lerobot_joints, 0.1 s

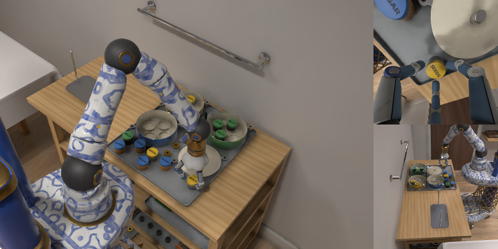R joints -17 36 -50 126 46 39 -8, 389 -159 54, 0 0 -100, 53 -85 0, 51, tips 0 -33 147, 29 17 147, -29 17 147. Torso joints 464. Base. Camera -269 -582 1121, 57 41 -71, 62 -78 5
{"j1.pos": -16.5, "j2.pos": 36.3, "j3.pos": -50.2, "j4.pos": 125.6, "j5.pos": 46.0, "j6.pos": 39.1, "j7.pos": -8.3, "grip.pos": 36, "thumb_x.pos": 0.0, "thumb_y.pos": -33.4, "thumb_z.pos": 146.6, "index_x.pos": 28.9, "index_y.pos": 16.9, "index_z.pos": 146.6, "middle_x.pos": -28.9, "middle_y.pos": 16.7, "middle_z.pos": 146.7, "t1.pos": 463.6, "forward.pos": 0.0, "left.pos": 0.0, "turn_left.pos": 0.0}

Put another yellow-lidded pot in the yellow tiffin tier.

{"j1.pos": -15.3, "j2.pos": 37.2, "j3.pos": -48.6, "j4.pos": 125.5, "j5.pos": 47.3, "j6.pos": 38.1, "j7.pos": -9.3, "grip.pos": 36, "thumb_x.pos": 0.0, "thumb_y.pos": -33.5, "thumb_z.pos": 146.6, "index_x.pos": 29.0, "index_y.pos": 16.9, "index_z.pos": 146.5, "middle_x.pos": -28.9, "middle_y.pos": 16.8, "middle_z.pos": 146.7, "t1.pos": 463.7, "forward.pos": 0.1, "left.pos": -0.2, "turn_left.pos": 0.0}
